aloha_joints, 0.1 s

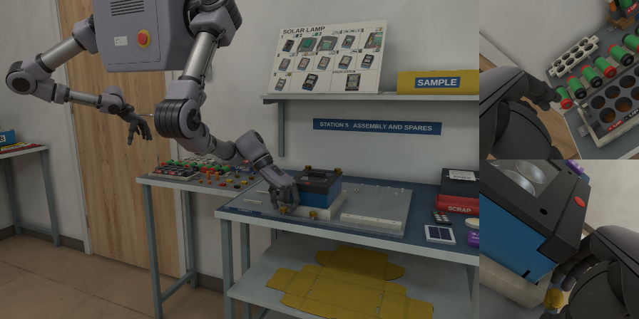R joints -45 0 112 -38 -74 106, 115 -379 40, -1 0 -100, -6 -100 0, 34, tips 15 22 124, 23 71 125, 5 71 125, -11 40 66, -27 38 60. L joints -53 51 136 0 -46 51, 275 360 178, 0 0 -100, -100 0 0, 96, tips 15 12 123, 26 -105 124, 5 -106 125, -16 -106 122, -40 -102 103. Torso joints 569. Base. Camera -875 -781 451, 85 47 -23, 48 -88 -3
[-0.918, 0.898, 2.369, 0.008, -0.802, 0.892, 1.00, 0.015, 0.012, 0.123, 0.026, -0.105, 0.124, 0.005, -0.106, 0.125, -0.016, -0.106, 0.122, -0.040, -0.102, 0.103, -0.782, 0.006, 1.959, -0.667, -1.298, 1.857, 0.35, 0.015, 0.022, 0.124, 0.023, 0.071, 0.125, 0.005, 0.071, 0.125, -0.011, 0.040, 0.066, -0.027, 0.038, 0.060, 0.569, 0.000, 0.000, 0.000]

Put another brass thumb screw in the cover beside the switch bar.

[-0.916, 0.895, 2.369, 0.009, -0.804, 0.889, 1.00, 0.015, 0.012, 0.123, 0.026, -0.105, 0.124, 0.005, -0.106, 0.125, -0.016, -0.106, 0.122, -0.040, -0.102, 0.103, -0.783, 0.003, 1.962, -0.671, -1.299, 1.860, 0.34, 0.015, 0.024, 0.124, 0.023, 0.069, 0.125, 0.005, 0.070, 0.125, -0.011, 0.040, 0.065, -0.027, 0.038, 0.060, 0.569, 0.000, 0.000, 0.000]
